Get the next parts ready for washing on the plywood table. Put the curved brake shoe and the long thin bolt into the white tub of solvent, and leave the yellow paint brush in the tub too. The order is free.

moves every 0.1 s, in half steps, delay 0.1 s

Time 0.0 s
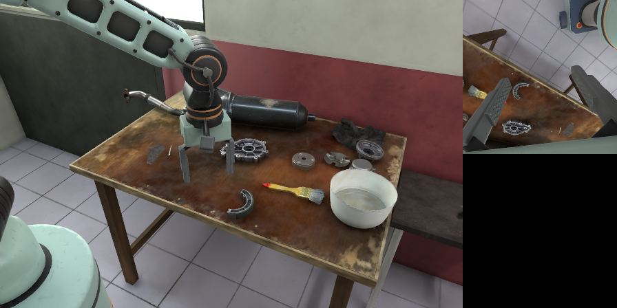C534 R487612392500600500404500471080e407507368

hold
R500504500
R500514500e500514500
R500530500e500530500
R498546499e500544500
R498556499e504550502
R500558500e504550502
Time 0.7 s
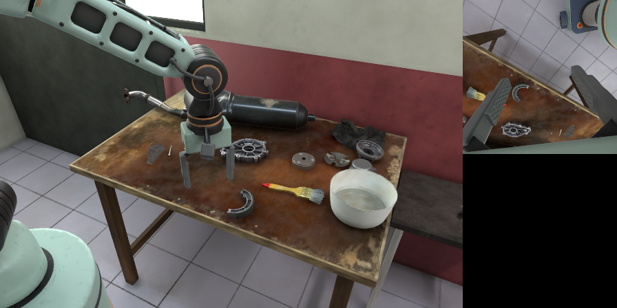C534 R486617392500600500404500471080e407512369

R500552500e502550501
R500546500e500548500
R501544498e498548499
R501548498e500548500
R500548500e500548500
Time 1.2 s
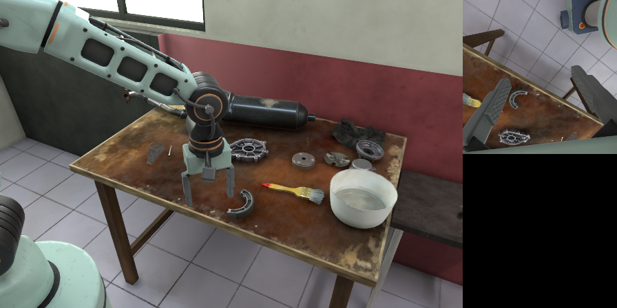C534 R486629392500600500404500471080e407523369

R500548500e500548500
R500546500e500548500
R500546500e500548500
R500540500e496546498
R500530500e493544497
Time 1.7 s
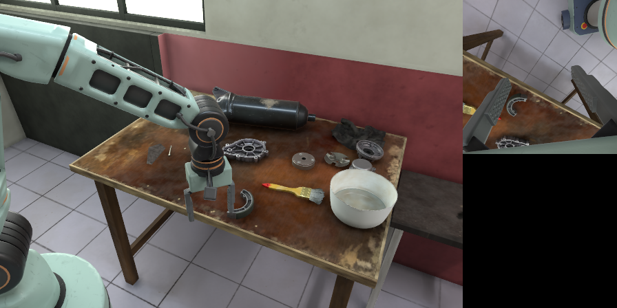C534 R487641391500600500404500471080e407534369

hold
hold
R500500500
hold
hold
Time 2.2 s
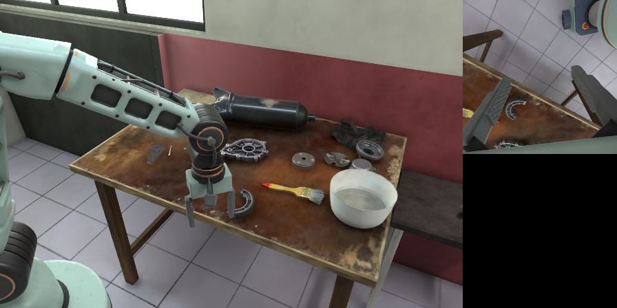C534 R487644392500600500404500471080e406540368

hold
R496504513500500500460
R491510533500502500460
R479518566500510500460
R472526591500520500500
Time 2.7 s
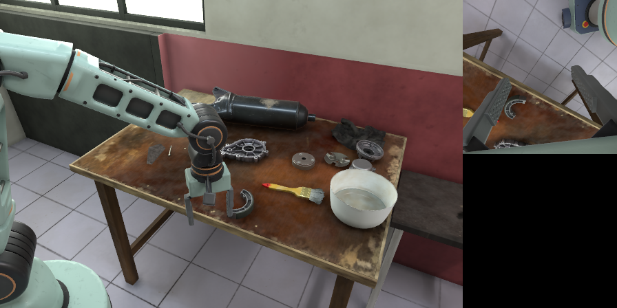C534 R485646395500600500404500472074e407540369

R467530609500536500460
R467532613500548500475
R468530607500558500500
R471528597500562500500
R473526587502566501500
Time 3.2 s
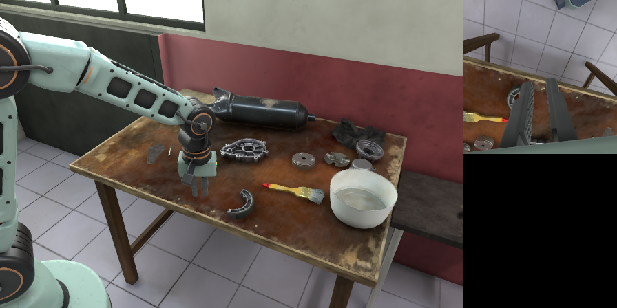C534 R478653419500600500400500506015e410542376

R475524583502566501500
R476522582501566498500
R476522582501564498500
R474524581500566500500
R474524581502566501500
